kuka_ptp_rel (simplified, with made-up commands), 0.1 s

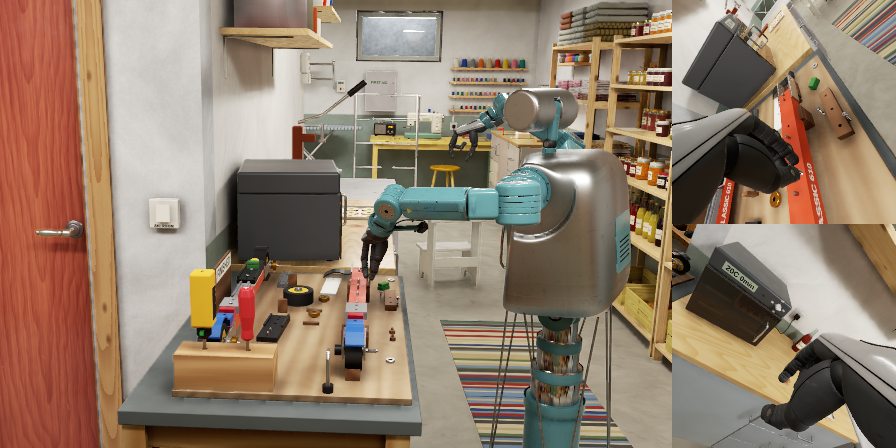R joints 122 76 -78 119 89 -77 31, 459 -308 1218, 17 5 -98, 95 26 18, 21, tips 15 22 125, 15 72 126, 6 44 74. L joints 83 113 -81 110 119 -55 -55, 339 508 1012, 8 9 -99, -76 65 -1, 1, tips 15 -39 124, 24 -55 126, 6 -55 125. Torso joints 304. Base. Camera -486 1968 1495, 52 -83 -21, -84 -54 1

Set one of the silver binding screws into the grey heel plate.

R: GRIP(21.5)
L: PTP_REL {A1 0.40, A2 0.62, A3 -0.22, A4 -2.84, A5 1.40, A6 -1.41, A7 -2.41}
L: GRIP(0.0)
